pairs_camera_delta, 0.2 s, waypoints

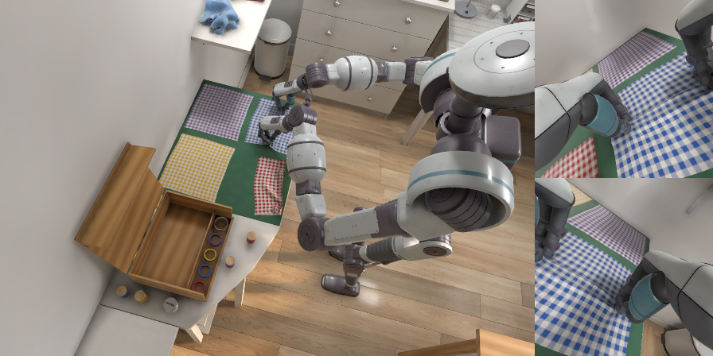R 62 -326 1690, -9 48 87, -96 -29 6, 0, tips 22 43 152, 30 57 153, 6 58 153. L 9 -176 1598, -9 47 88, 96 28 -5, 0, tips 21 -48 155, 29 -65 155, 6 -59 154. Base. Camera 1328, 9 -48 -87

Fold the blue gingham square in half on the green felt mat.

R: position x=-2 y=-3 z=-4 rotation rx=+0.1 ry=-0.1 rz=+0.1 thumb thumb_x=+0 thumb_y=+2 thumb_z=-1 index index_x=+0 index_y=-1 index_z=+0 middle middle_x=+0 middle_y=+0 middle_z=+0 | L: position x=-1 y=-1 z=-3 rotation rx=-0.1 ry=-0.1 rz=+0.0 thumb thumb_x=+2 thumb_y=-12 thumb_z=-4 index index_x=+0 index_y=+8 index_z=-3 middle middle_x=+0 middle_y=+1 middle_z=-1 | base forward=+0 left=+0 turn_left=+0.0
